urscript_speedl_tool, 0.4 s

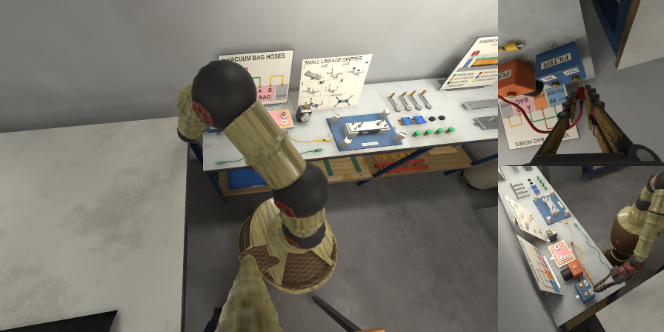R -239 697 621, -2 58 81, -98 -16 10, 16. Camera 865, 0 91 42, 100 0 0

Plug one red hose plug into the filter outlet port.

speedl(in_tool([-0.047, -0.012, 0.094, 0.04, -0.15, -0.36]), a=5)
rq_move(255)
